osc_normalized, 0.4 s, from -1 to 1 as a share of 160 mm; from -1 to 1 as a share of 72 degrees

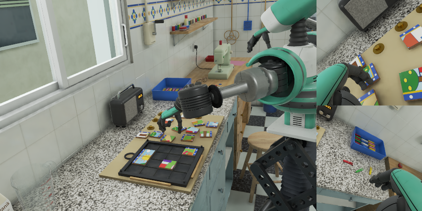R 296 -280 332, 0 -1 -100, 100 0 0, 96, tips 15 -12 123, 21 106 124, 4 106 125, -13 107 122, -28 104 102. L 465 259 51, 0 0 -100, -95 -30 0, 63, tips 15 -8 124, 24 -86 126, 6 -85 125, -10 -41 66, -21 -39 60. Base. Camera -341 1153 638, 65 -67 -36, -73 -68 -8

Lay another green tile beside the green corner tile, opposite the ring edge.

[0.000, 0.000, 0.000, 0.000, 0.000, 0.000, -1.00, 0.000, 0.000, 0.000, 0.000, 0.000, 0.000, 0.000, 0.000, 0.000, 0.000, 0.000, 0.000, 0.000, 0.000, 0.000, -0.007, 0.037, 0.033, 0.000, 0.000, -0.003, -0.31, 0.000, 0.000, 0.000, 0.000, 0.000, 0.000, 0.000, 0.000, 0.000, 0.000, 0.000, 0.000, 0.000, 0.000, 0.000, 0.000, 0.000, 0.000]
